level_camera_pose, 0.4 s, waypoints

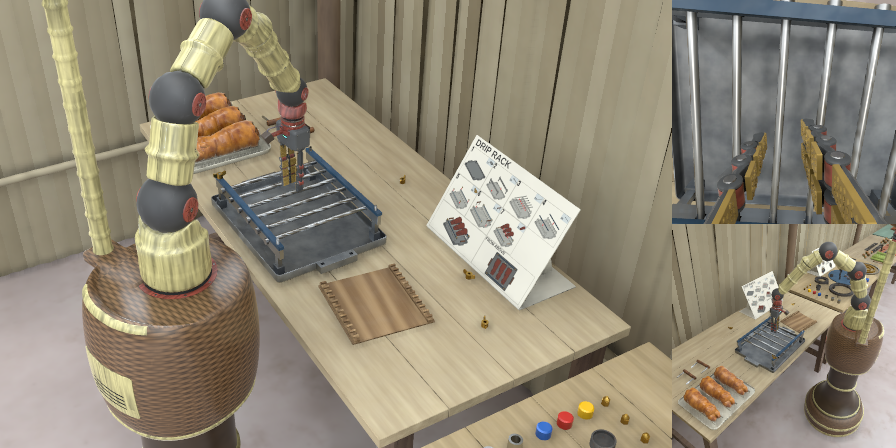R -117 1295 2009, -1 100 0, -60 -1 80, 36. Base. Camera 1462, 0 58 81, 100 0 0
R471824752499600500440499580036 B500500500

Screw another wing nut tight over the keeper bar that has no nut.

R504826736500600500408500540036
